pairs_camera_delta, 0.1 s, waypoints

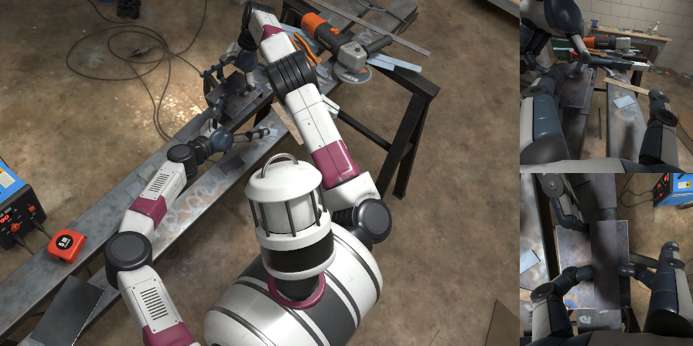R -86 -242 1596, -36 71 61, -76 -60 25, 31, tips 0 -26 130, 23 86 142, 0 22 131, -23 89 140. L -46 -151 1516, 63 -54 56, 76 56 -32, 126, tips 0 76 145, 23 -74 147, 0 -74 146, -23 -74 147. Camera 1288, 9 -52 -85

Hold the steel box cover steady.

R: position x=-1 y=+2 z=+2 rotation rx=+0.0 ry=+0.0 rz=+0.0 grip=-14 thumb thumb_x=+0 thumb_y=+0 thumb_z=+1 index index_x=+0 index_y=+1 index_z=+0 middle middle_x=+0 middle_y=-1 middle_z=+0 ring ring_x=+0 ring_y=+1 ring_z=+0 | L: position x=+0 y=+0 z=+0 rotation rx=+0.6 ry=+0.4 rz=-0.2 thumb thumb_x=+0 thumb_y=+0 thumb_z=+0 index index_x=+0 index_y=+0 index_z=+0 middle middle_x=+0 middle_y=+0 middle_z=+0 ring ring_x=+0 ring_y=-1 ring_z=+1
